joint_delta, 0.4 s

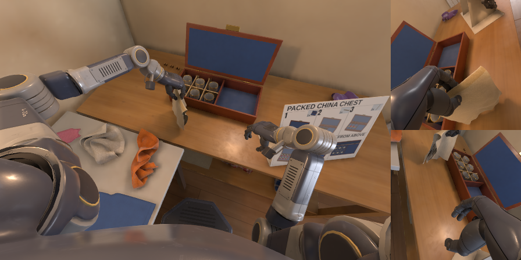R joints 3 5 8 120 25 -97 -37, 405 -176 933, 0 0 -100, 82 57 0, 46, tips 14 16 124, 24 77 125, 7 77 125, -10 40 66, -21 39 60. L joints 45 83 -97 71 113 -54 -51, 565 171 960, 0 0 -100, -40 92 0, 0, tips 15 -44 122, 22 -59 125, 5 -58 124, -10 -43 56, -22 -41 51. Torso joints 631. Base. Head 9 59. Camera 101 11 1477, 51 8 -86, 16 -99 0

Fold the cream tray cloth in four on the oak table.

R500500500500500500500501t500501500i500499500m500500500r500500500l500500500 L528504492465495529540500t503478489i498513495m500512494r500501500l500500500 B500500500
